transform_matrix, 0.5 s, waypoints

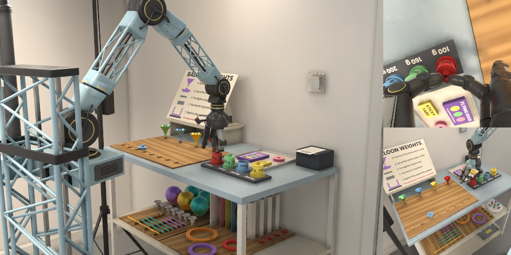R 641 -223 73, 0 0 -100, 62 78 0, 10, tips 0 -19 158, 30 103 173, 0 14 160, -30 95 176. Camera -1037 -1296 584, 79 57 -20, 58 -81 -1
matrix: -0.784 0.621 -0.002 0.641 0.621 0.784 0.002 -0.223 0.003 0.000 -1.000 0.073; gripper: 0.010; thumb: 0.000 -0.019 0.158; index: 0.030 0.103 0.173; middle: 0.000 0.014 0.160; ring: -0.030 0.095 0.176

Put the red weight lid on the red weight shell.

matrix: -0.784 0.621 -0.003 0.641 0.621 0.784 0.004 -0.224 0.005 0.001 -1.000 0.082; gripper: 0.000; thumb: 0.000 -0.007 0.152; index: 0.030 0.108 0.170; middle: 0.000 -0.003 0.150
